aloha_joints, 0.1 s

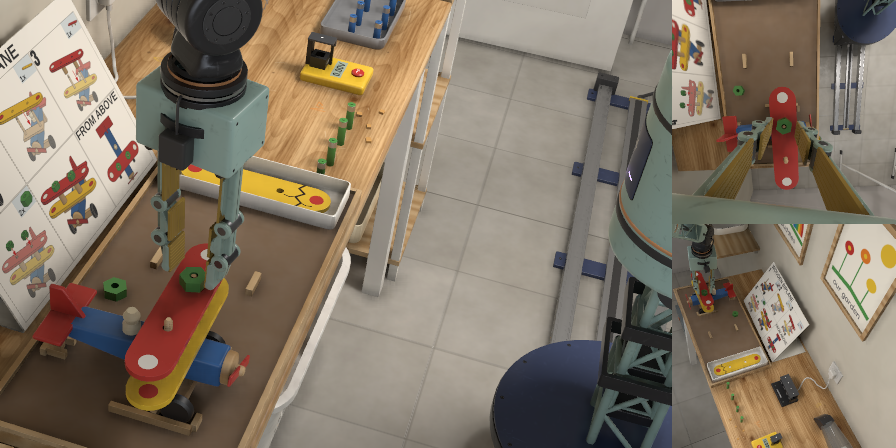R joints -45 50 82 0 48 146, 669 640 200, 0 0 -100, -98 20 0, 46. Torso joints 210. Camera 352 1591 1076, 13 -77 -63, -96 -25 12
[-0.786, 0.872, 1.437, 0.000, 0.833, 2.556, 0.26, 0.210]

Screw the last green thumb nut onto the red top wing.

[-0.773, 0.865, 1.421, 0.000, 0.855, 2.343, 0.26, 0.210]
